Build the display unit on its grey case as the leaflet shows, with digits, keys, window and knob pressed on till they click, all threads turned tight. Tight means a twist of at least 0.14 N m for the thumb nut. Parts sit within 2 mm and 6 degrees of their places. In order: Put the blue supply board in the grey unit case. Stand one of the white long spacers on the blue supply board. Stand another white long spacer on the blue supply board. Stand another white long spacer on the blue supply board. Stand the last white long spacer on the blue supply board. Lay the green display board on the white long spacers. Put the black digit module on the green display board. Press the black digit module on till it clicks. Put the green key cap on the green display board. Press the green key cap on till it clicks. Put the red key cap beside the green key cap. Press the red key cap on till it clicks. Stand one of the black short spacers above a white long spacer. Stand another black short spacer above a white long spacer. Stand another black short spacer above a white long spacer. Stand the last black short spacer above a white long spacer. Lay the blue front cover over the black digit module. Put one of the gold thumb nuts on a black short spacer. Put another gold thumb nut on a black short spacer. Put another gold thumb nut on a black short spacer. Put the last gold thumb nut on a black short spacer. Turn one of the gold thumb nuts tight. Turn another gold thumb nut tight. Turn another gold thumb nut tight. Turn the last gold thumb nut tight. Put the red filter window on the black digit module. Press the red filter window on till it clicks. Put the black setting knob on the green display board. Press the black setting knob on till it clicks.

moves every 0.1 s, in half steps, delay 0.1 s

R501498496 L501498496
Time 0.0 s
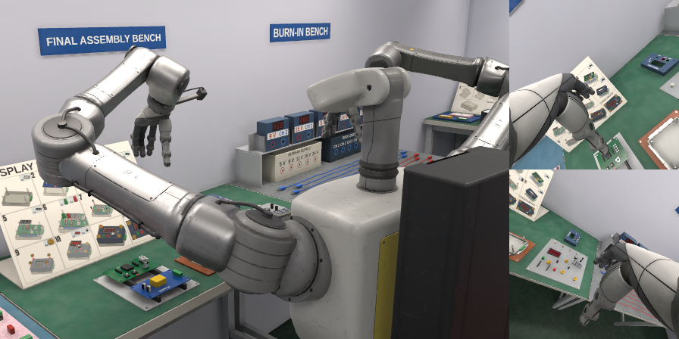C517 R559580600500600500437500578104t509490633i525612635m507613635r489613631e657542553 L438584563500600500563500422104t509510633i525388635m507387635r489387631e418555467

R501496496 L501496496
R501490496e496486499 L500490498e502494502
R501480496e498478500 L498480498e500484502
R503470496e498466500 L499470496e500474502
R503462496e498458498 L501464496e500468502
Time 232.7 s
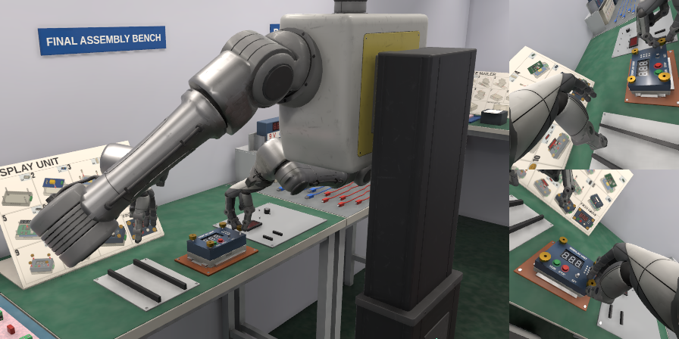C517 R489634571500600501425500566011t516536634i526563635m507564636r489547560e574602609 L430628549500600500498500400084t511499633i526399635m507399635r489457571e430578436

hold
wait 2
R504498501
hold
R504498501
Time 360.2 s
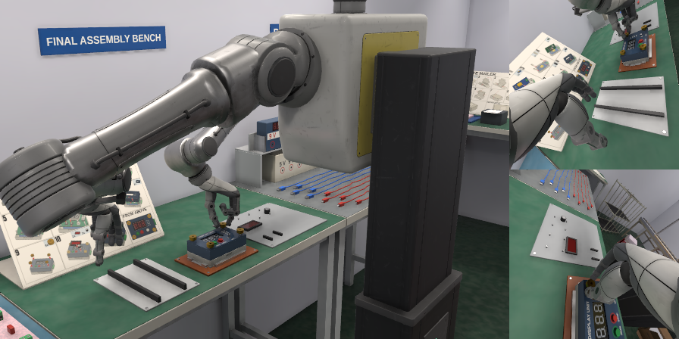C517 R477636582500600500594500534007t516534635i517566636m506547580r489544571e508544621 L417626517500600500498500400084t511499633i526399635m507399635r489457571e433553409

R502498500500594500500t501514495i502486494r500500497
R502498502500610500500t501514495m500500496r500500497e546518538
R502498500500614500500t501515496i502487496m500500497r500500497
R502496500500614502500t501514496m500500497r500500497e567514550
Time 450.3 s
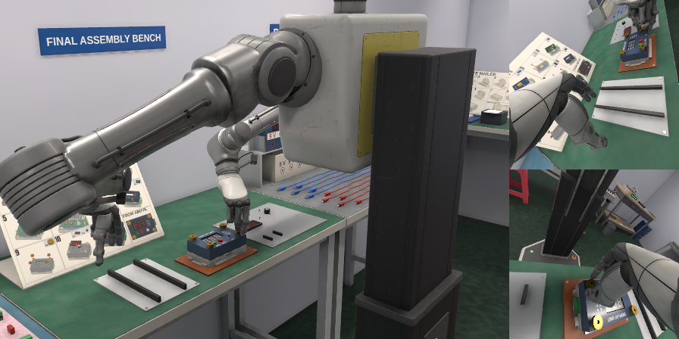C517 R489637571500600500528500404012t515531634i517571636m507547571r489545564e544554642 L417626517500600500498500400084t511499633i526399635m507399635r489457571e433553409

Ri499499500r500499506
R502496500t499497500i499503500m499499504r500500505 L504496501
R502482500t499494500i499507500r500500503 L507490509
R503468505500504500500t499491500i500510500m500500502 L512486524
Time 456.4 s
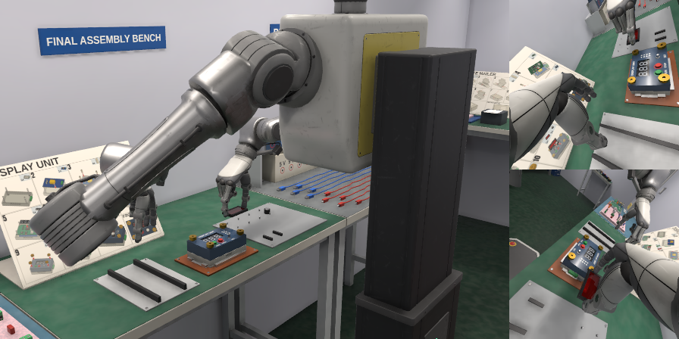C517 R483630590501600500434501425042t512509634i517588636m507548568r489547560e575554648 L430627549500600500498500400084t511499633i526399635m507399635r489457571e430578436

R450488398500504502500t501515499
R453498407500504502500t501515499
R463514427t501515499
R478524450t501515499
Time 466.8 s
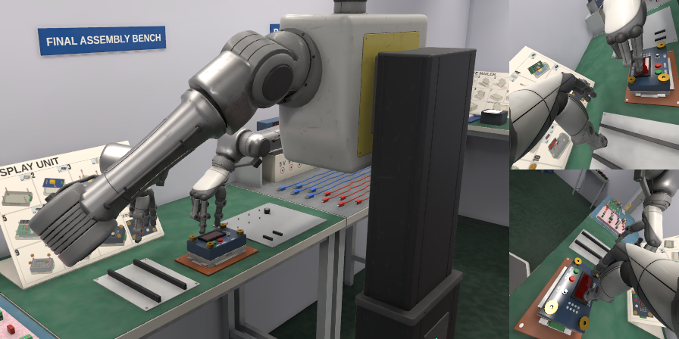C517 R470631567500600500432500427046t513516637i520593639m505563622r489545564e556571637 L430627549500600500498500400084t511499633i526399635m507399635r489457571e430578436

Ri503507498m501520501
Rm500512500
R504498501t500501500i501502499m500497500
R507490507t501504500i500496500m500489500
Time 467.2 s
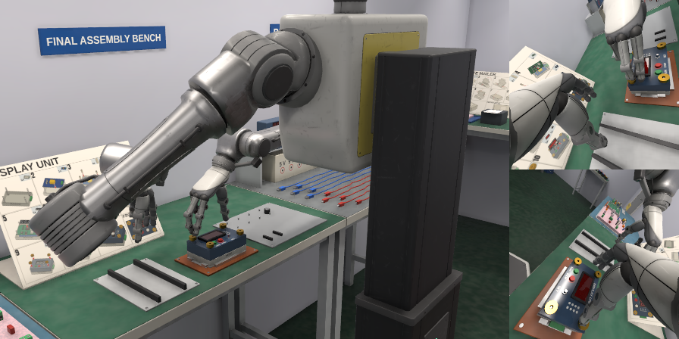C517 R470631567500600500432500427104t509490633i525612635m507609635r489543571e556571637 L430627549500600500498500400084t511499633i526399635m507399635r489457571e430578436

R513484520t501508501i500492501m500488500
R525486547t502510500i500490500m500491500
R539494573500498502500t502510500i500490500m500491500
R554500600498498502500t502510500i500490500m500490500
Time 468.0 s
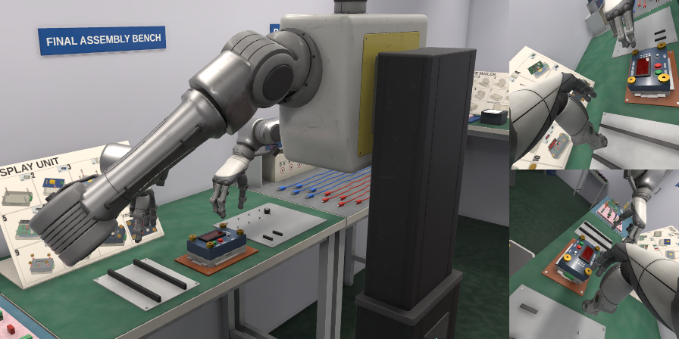C517 R484631595499600499433499426059t512511634i526590636m507583635r489543571e576554648 L430627549500600500498500400084t511499633i526399635m507399635r489457571e430578436

R564516626t502510501i500490500m500495500
R565518624500498500500t501509500i500489500m500496500
R565520624498498500500t501508500i500495500
R559520611498498500500t501504500i500495500
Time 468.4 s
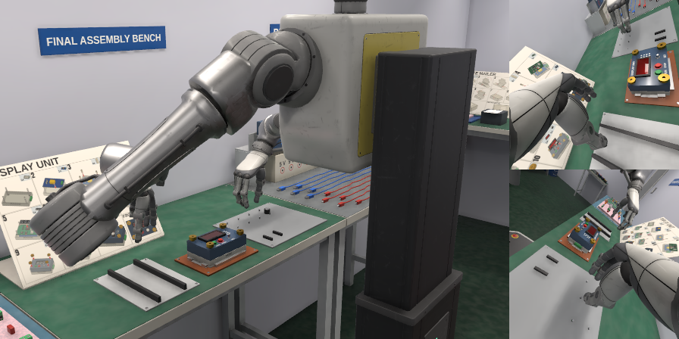C517 R497634621497600498433497426034t514524634i526576636m506573635r489543571e589542651 L430627549500600500498500400084t511499633i526399635m507399635r489457571e430578436

R551520596t501503500
R536520567500498500500t500506499i500495499m500496499
R524518540t500501500i500499500m500499500e500506498
R512510516
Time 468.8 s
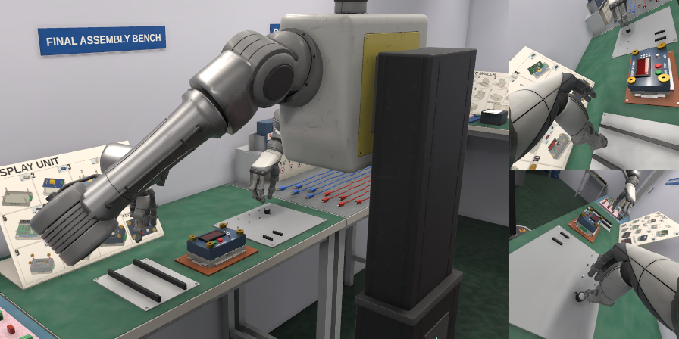C517 R507639641496600497434495425024t515530634i526571635m506571635r489543571e596543650 L430627549500600500498500400084t511499633i526399635m507399635r489457571e430578436

hold
Rm500501500
R500498498
hold
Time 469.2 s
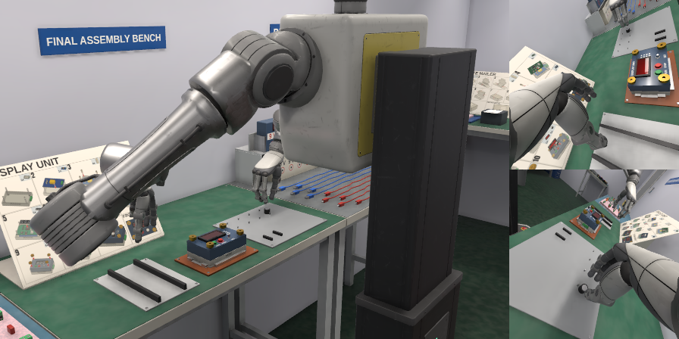C517 R508640644497600497434495425025t515530634i526571636m506571635r489543571e595543650 L430627549500600500498500400084t511499633i526399635m507399635r489457571e430578436

hold
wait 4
R499498496
hold
hold
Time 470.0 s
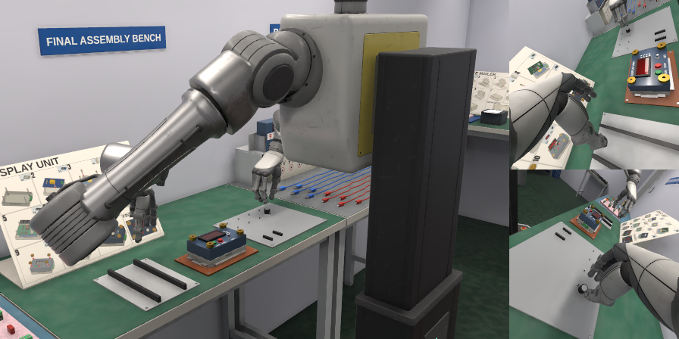C517 R508640644497600497434495425025t515530634i526571636m507571635r489543571e595543650 L430627549500600500498500400084t511499633i526399635m507399635r489457571e430578436

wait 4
R502508498
R500518498
R500530498
R500536498
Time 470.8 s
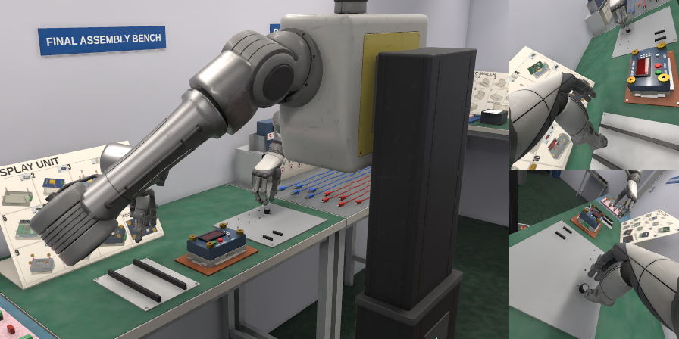C517 R508643644497600497434495425025t515530634i526571636m507571635r489543571e594545650 L430627549500600500498500400084t511499633i526399635m507399635r489457571e430578436

R502534498
R500522498t500502500i500498500m500499500
R502510498t501505500i500494500m500496500
Rt501505500m500496500
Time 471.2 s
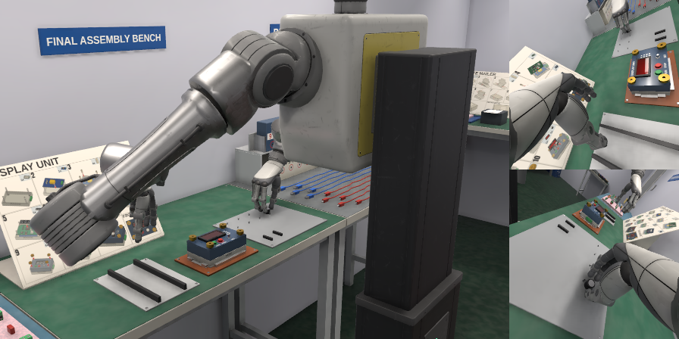C517 R508649644497600497434495425023t515531634i526570636m506570635r489543571e593549649 L430627549500600500498500400084t511499633i526399635m507399635r489457571e430578436

Rt501505500i500494500m500495500
Rt501504500i500494500m500495500
Rt500499500i500499500m500495500
Rt500503499i499497499m500499500
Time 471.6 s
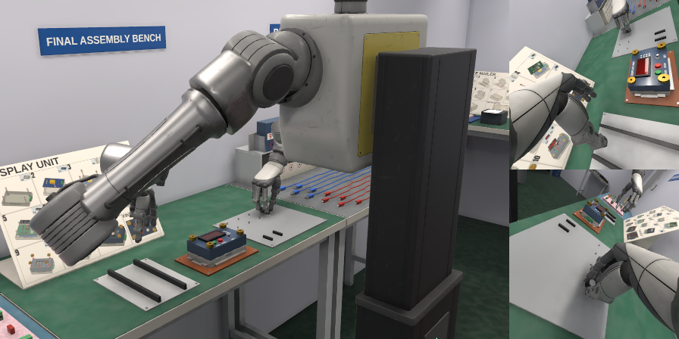C517 R508649644497600497434496425014t516534635i526564636m507565635r489543571e593549649 L430627549500600500498500400084t511499633i526399635m507399635r489457571e430578436

Rt501511497i499495498m500498498r500500499
Rt502515496i499493498m500497498r500500497
Rt501513497
R500498498t501511497r500500497
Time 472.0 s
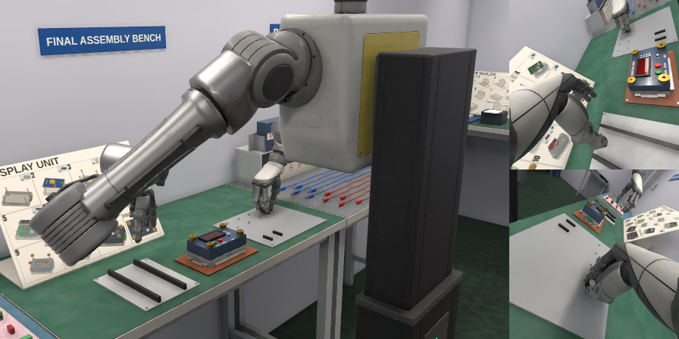C517 R508649644497600497434496425012t516536634i526564636m507564635r489543570e593549649 L430628549500600500498500400084t511499633i526399635m507399635r489457571e430578436

Rt501511497i498492497m500495498r500500497
Rt501511497r500500497
Rt501511496r500500497
Rt501511496m500496498r500501497
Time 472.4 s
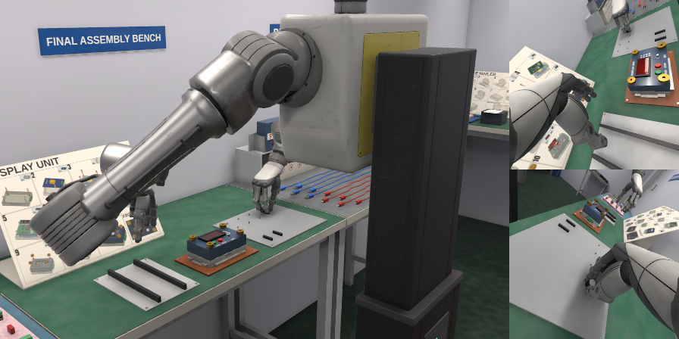C517 R508649644497600497434496425012t516536634i526563636m507564635r489543566e593549649 L430627549500600500498500400084t511499633i526399635m507399635r489457571e430578436

R500496498500498500500t501511497i499493498r500501497
R499488492t501512497
R495478481500494500500t501512497r500501498
R485470453500486500500t501511497
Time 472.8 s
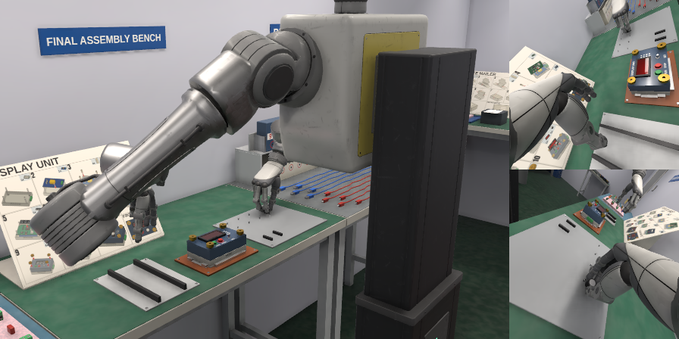C517 R508648643497600497435495424012t516536634i526563636m507564635r489544562e593549649 L430627549500600500498500400084t511499633i526399635m507399635r489457571e430578436

R476466425500478500500t501511497r500502499e474486508
R466466401500472500500t501511497e460490508
R461466390500468500500e450496506
R461466382500466500500
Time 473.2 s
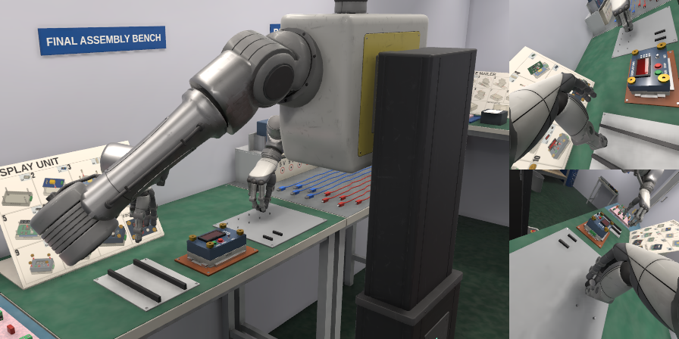C517 R503642630497600496446496416012t516536634i526563636m507564635r489546561e589546650 L430627549500600500498500400084t511499633i526399635m507399635r489457571e430578436

R463466382500466500500
R463468382500466500500
R461470382498466500500
R461472382498466500500e409516489
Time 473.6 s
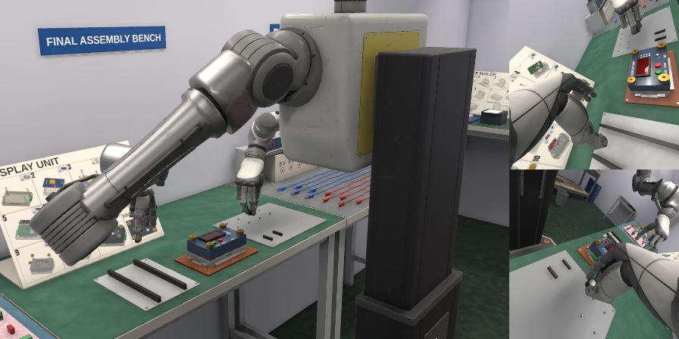C517 R495636606498600497468496405012t516536634i526563636m507564635r489546561e577547651 L430628549500600500498500400084t511499633i526399635m507399635r489457571e430578436

R461474382500466500500e401512486
R460476384500466500500e396516477
R464478389498468500500e400518469
R471488406498474500500e414514469
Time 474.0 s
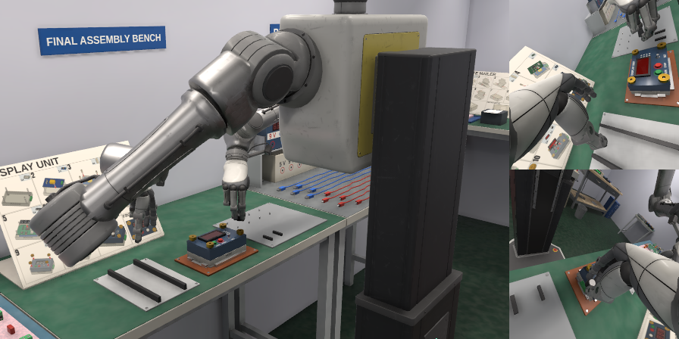C517 R487631582500600496492496400012t516536634i526563636m507564635r489546561e558550648 L430628549500600500498500400084t511499633i526399635m507399635r489457571e430578436

R479500432500480500500t501512496i498492497e438516473
R490514462t501513496
R498524486t501513496
R503518496t501513496
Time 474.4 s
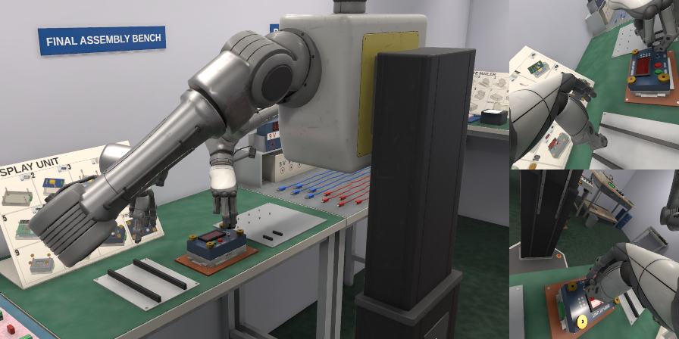C517 R482631567501600496507496400011t516536634i526563636m507564635r489546561e544554642 L430628549500600500498500400084t511499633i526399635m507399635r489457571e430578436

R504506501
R502500500500500502500
hold
hold
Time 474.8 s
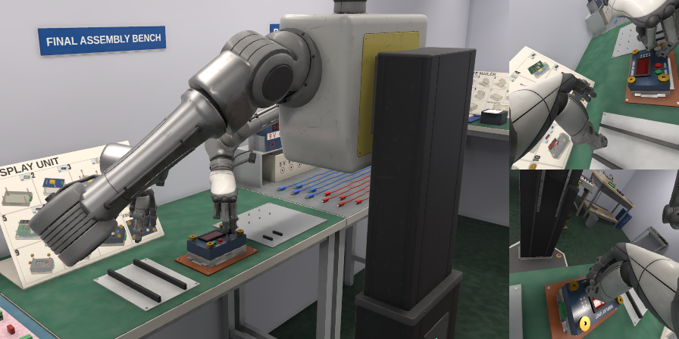C517 R482633567501600496507496400011t516536634i526563636m507564635r489546561e544556641 L430627549500600500498500400084t511499633i526399635m507399635r489457571e430578436

hold
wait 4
R504498501
R504498503
hold
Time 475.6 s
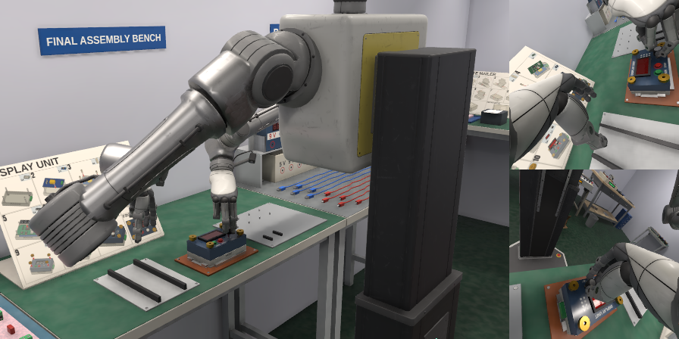C517 R482633567500600496507496400011t516536634i526563636m507564635r489546561e544556641 L430628549500600500498500400084t511499633i526399635m507399635r489457571e430578436

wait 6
R502500498
R502502498
R502506500
R502508500
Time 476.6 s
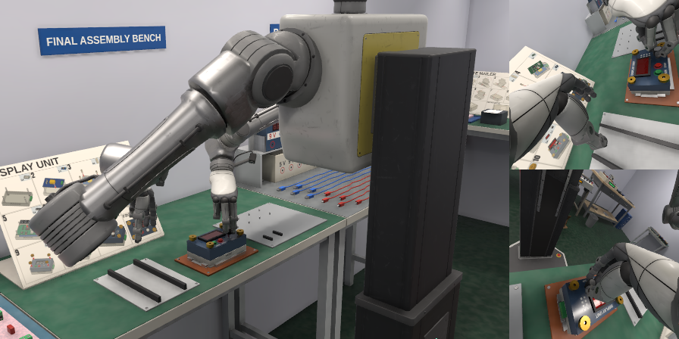C517 R482634567500600496507496400011t516536634i526563636m507564635r489546561e544556641 L430628549500600500498500400084t511499633i526399635m507399635r489457571e430578436

R502510500
R502508498t502514496m500496499
Rt502514495i498491497m500495498
Rt502514496
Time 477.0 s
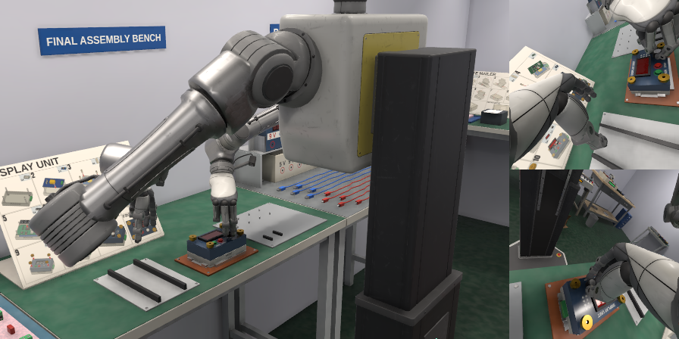C517 R482636567500600496506496400011t516536634i526563636m507564635r489546561e544557641 L430628549500600500498500400084t511499633i526399635m507399635r489457571e430578436

R504498501t502514496
hold
Rt501507498i499495499m500497499
Rt500500499i500500501m500500501
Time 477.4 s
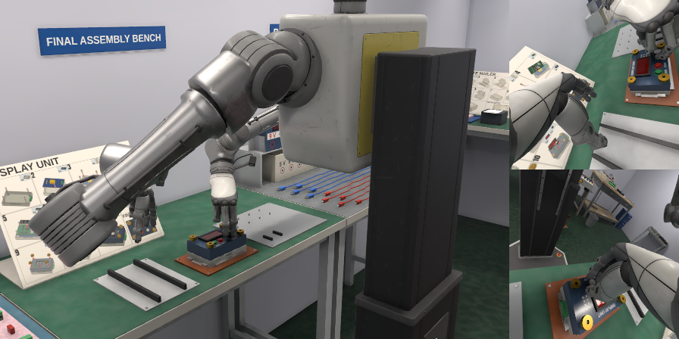C517 R482636567500600496507496400011t516536634i526563636m507564635r489546561e544557641 L430628549500600500498500400084t511499633i526399635m507399635r489457571e430578436

Rt500499500i500501500m500501500
hold
Rt500499500i500501499m500501499
Rm500501500
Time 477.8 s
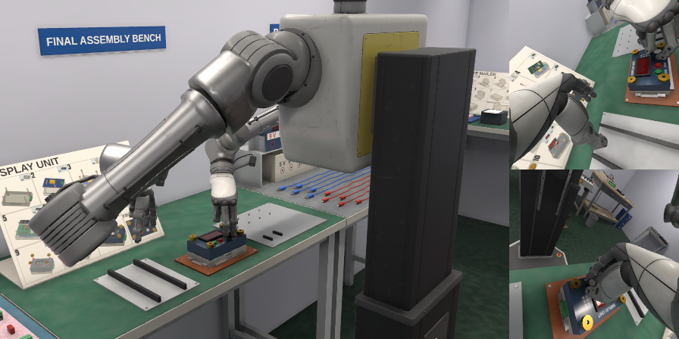C517 R482636567500600496507496400015t516534634i527565636m507566635r489546561e544557641 L430628549500600500498500400084t511499633i526399635m507399635r489457571e430578436

Rt499496500i500505500m500505500
Ri499506500m500506500r500498505
Ri499504500m500504500r500499506
Rm500500501r500499506
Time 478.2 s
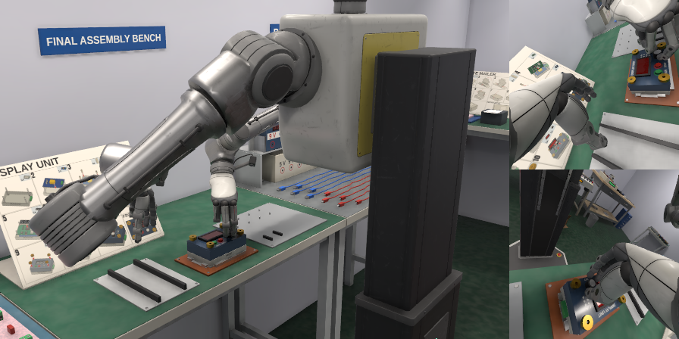C517 R482636567500600496507496400022t515531634i526569636m507570635r489546562e544557641 L430628549500600500498500400084t511499633i526399635m507399635r489457571e430578436

R502494498r500499505
R502488498m500499500r500498504
R502480500r500499503
R502478500
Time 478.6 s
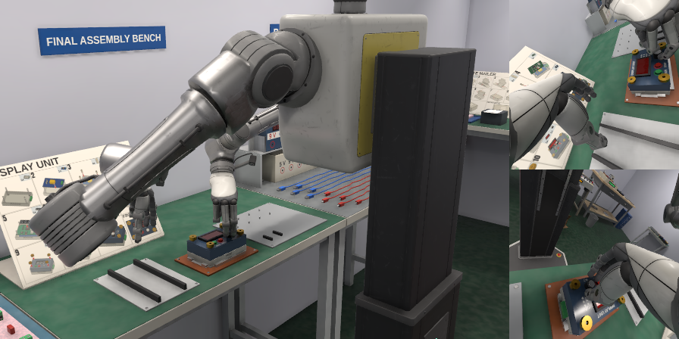C517 R482635567500600496507496400024t515530634i526571636m507570636r489544569e544557641 L430628549500600500498500400084t511499633i526399635m507399635r489457571e430578436

R500482500t501503500i500497500m500497500r500500501
Rt501507499i499495499m500497499
R500498498t500501500i500498500m500499500
Rt500502500i500496500m500497500
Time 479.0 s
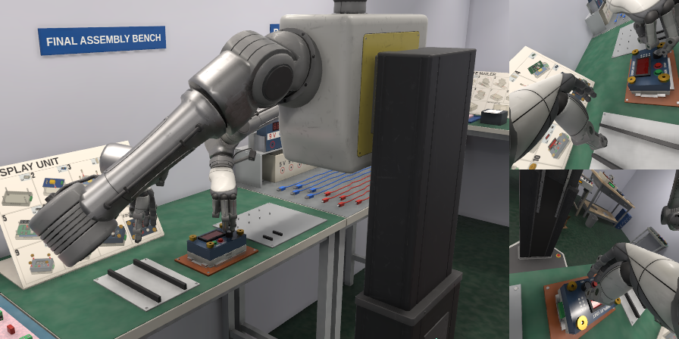C517 R481631567500600496507496400017t516534634i525567635m507568635r489543571e544555642 L430628549500600500498500400084t511499633i526399635m507399635r489457571e430578436

Rt500503500i500496500m500496500
Rm500495500
Rt500501500m500499500
Rt501510497i499494498m499496498r500500498
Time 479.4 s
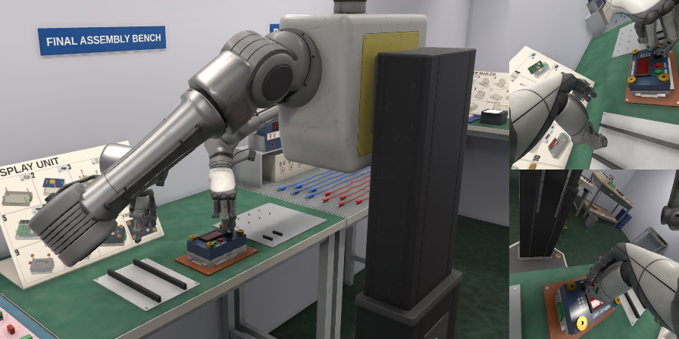C517 R481632567500600496507496400010t516537634i525563635m507564635r489543571e544555641 L430628549500600500498500400084t511499633i526399635m507399635r489457571e430578436

Rt500499500i500499500m500499500r500500501
Rt499500500r500500501
Rt500508498i500497499m500496499r500500499
Rt502521492i498490496m499490495r500500497
Rt500498502i501499501m500499501r500500501
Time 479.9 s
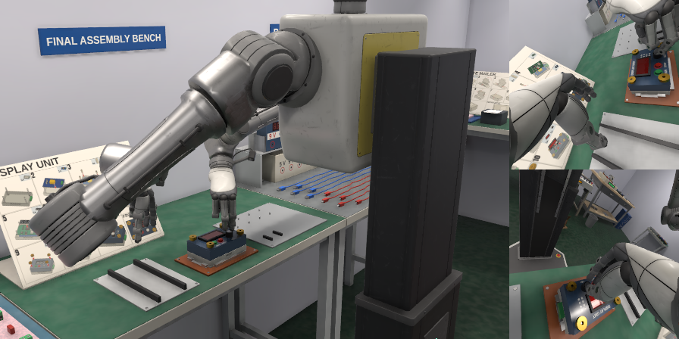C517 R481632567500600496507496400000t518544632i525559634m507560634r489543570e544555641 L430628549500600500498500400084t511499633i526399635m507399635r489457571e430578436

R502502500t499495504i501500502m500500503r500500502
R502504500t499496503i501498501m501500503
R502506500t500503501i500496500m500496501
R502508500t501507498i499496499m500497499r500500499
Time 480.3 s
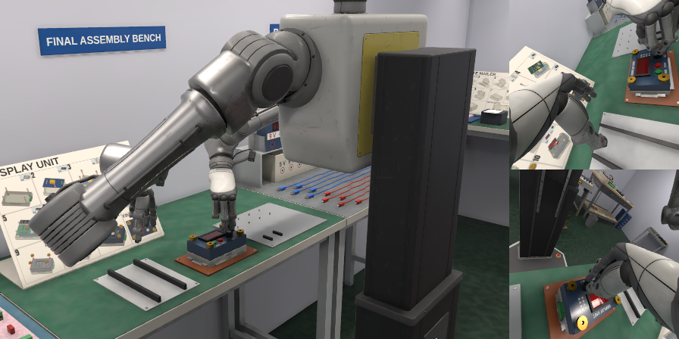C517 R481632567500600496507496400000t517542635i526558636m507558636r489543572e544555641 L430628549500600500498500400084t511499633i526399635m507399635r489457571e430578436

R502512498t502517494i498492497m499493496r500500497
R502516500t502517493i498491496m499493496
R502520500t501514495i498491497m500496498r500500497
R504522499t501514495m500497499r500500497
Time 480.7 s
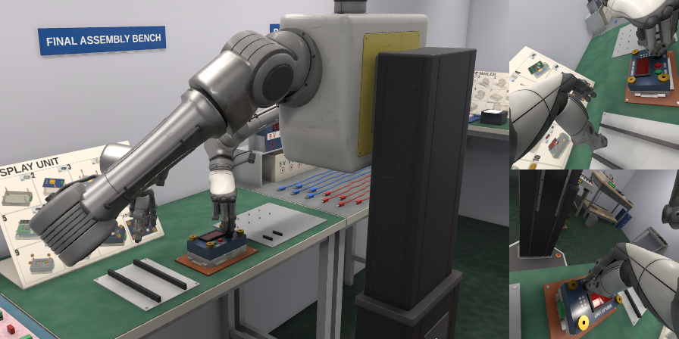C517 R481633567500600496507496400000t518545634i526558636m506553634r489543569e544556641 L430627549500600500498500400084t511499633i526399635m507399635r489457571e430578436

R504524499t501515494m500496498
R504526499t502516494i497490496r500501498
Rt502518494i497490496m500495498r500501498
Rt502519493i497489496
Rt502520492m499495497r500501498
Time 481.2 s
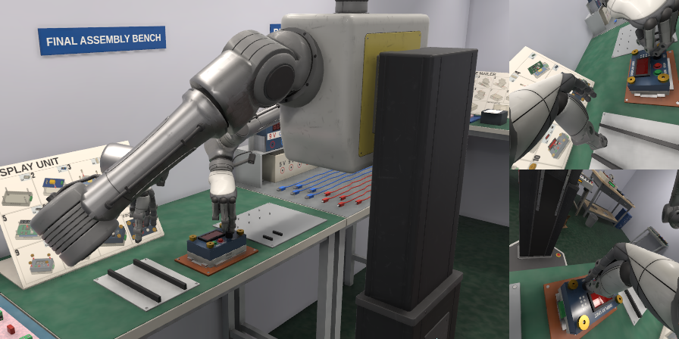C517 R481634567500600496506496400000t518545635i526557636m507552634r489544565e543556641 L430628549500600500498500400084t511499633i526399635m507399635r489457571e430578436

Rt502521491i496488495
R504520499t501516493i497492496m499498498
R504504499t498497499i501508500m501514502r500499503
R503490507500506500500t496476500i502523500m501531502r500499506
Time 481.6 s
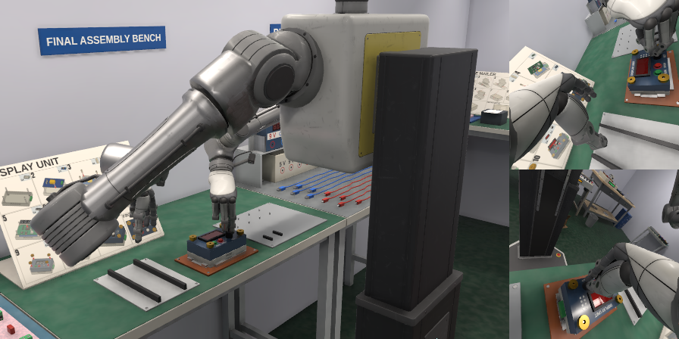C517 R481634567500600496506496400000t518545634i526558636m506551633r489545563e543556641 L430628549500600500498500400084t511499633i526399635m507399635r489457571e430578436

R505478517500518500500t495468500i501527500m501534502r500498507e524482516
R508470538500538500500t495472500i499523499m500524500r500499505e550474529
R511472559502556500500t498487499i498511499m500510500
R510480573502570500500
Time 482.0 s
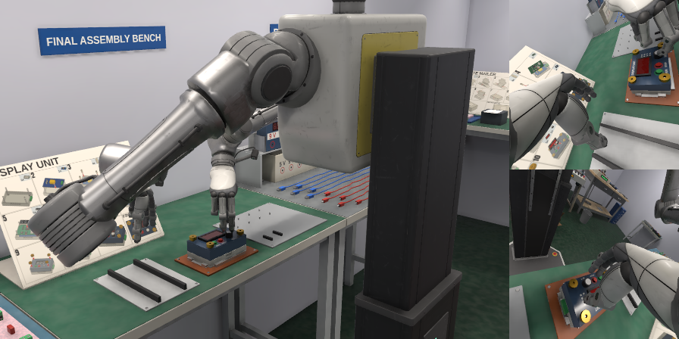C517 R482630572500600496488496401056t513515634i527586636m507588635r489543571e553552646 L430628549500600500498500400084t511499633i526399635m507399635r489457571e430578436

R509484579502574500500
R510488577502572500500
R508492574502570500500
R506494572502572500500
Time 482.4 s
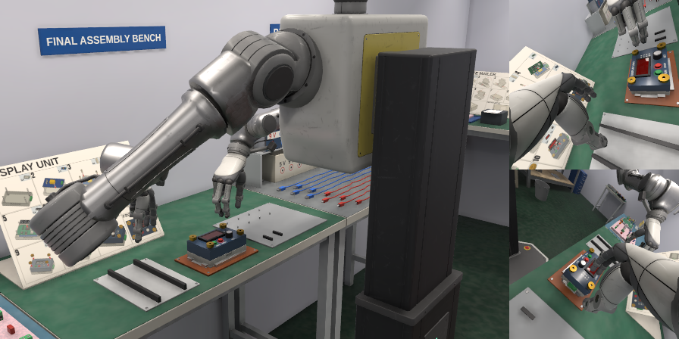C517 R483627586500600498446498416060t512513633i526588635m507589635r489543571e569552649 L430627549500600500498500400084t511499633i526399635m507399635r489457571e430578436

R508496572502572500500
R508498574502572500500
R506500572502570498500
R506506560502560498500
